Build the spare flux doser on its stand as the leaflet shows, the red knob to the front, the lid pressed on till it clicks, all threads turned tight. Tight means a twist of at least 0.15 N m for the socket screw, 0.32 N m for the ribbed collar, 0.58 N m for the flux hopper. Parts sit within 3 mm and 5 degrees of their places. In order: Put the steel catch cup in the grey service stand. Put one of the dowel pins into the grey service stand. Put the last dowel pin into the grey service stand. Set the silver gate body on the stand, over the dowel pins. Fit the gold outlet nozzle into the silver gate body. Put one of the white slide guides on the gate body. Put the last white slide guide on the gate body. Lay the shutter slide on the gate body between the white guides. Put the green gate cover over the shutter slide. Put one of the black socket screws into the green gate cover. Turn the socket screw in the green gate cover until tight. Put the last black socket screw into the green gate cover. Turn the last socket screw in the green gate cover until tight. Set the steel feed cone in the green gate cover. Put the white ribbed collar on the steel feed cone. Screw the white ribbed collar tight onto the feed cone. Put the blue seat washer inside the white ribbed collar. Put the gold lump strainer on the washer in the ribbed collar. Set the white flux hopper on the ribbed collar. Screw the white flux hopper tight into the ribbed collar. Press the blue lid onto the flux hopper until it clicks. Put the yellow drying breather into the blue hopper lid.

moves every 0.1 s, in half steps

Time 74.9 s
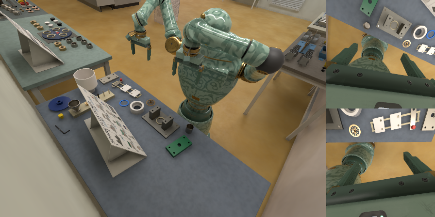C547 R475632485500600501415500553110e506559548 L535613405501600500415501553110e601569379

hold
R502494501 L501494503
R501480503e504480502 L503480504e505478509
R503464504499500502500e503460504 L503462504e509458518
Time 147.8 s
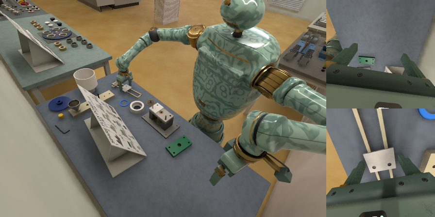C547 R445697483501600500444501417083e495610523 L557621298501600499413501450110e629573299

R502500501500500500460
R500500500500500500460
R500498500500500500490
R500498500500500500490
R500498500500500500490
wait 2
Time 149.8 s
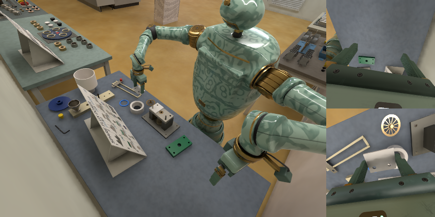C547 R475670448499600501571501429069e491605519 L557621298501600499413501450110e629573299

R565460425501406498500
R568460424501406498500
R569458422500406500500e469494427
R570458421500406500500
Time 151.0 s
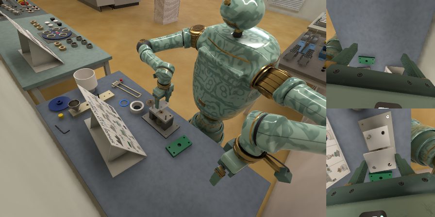C547 R510660407500600501570500571069e481610473 L557621298501600499413501450110e629573299

hold
hold
R499500502500500500500
hold
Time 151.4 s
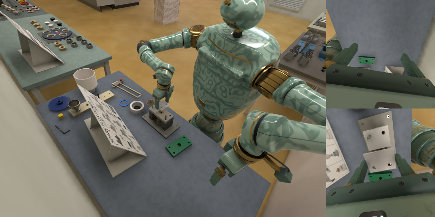C547 R510661407500600500570500572069e482611473 L557621298501600499413501450110e629573299

hold
R502498501
hold
R510502494
R522506477
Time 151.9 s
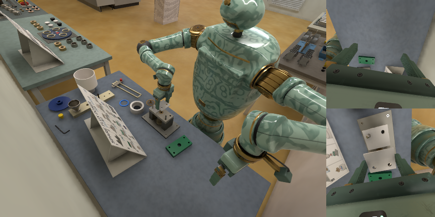C547 R512661406500600500570500571069e482611472 L557621298501600499413501450110e629573299

R534512467
R537516465
R531520473
R516524486
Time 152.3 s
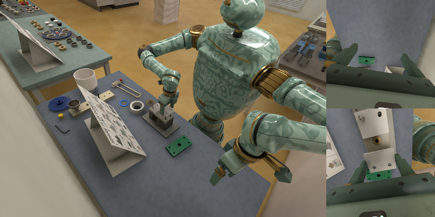C547 R518665399500600501570500571069e484613463 L557621298501600499413501450110e629573299

R504524495
R500520500
R502512501
hold
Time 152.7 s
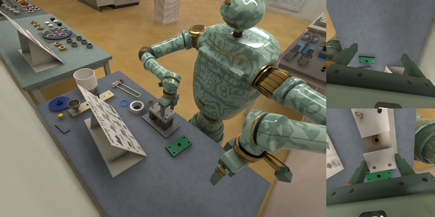C547 R518668399499600499570501571069e485616463 L558621298501600499413501450110e629573299

hold
hold
R499496502
R501484503
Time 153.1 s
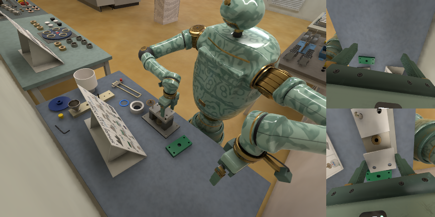C547 R518667399500600500570500571069e485616463 L557621298501600499413501450110e629573299

R500474500
R502474501
R502484501
hold
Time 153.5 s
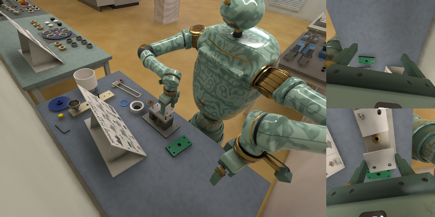C547 R518663399500600500570500571069e484612462 L557621298501600499413501450110e629573299

R499498502
hold
R500500500
R500514500
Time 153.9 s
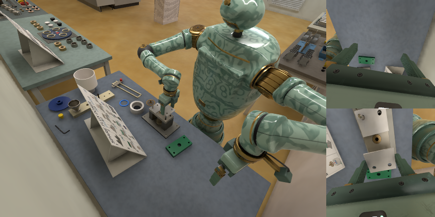C547 R518663399500600500570500571069e484612463 L557621298501600499413501450110e629573299

R499526502
R499528502
R499520502
R502510501
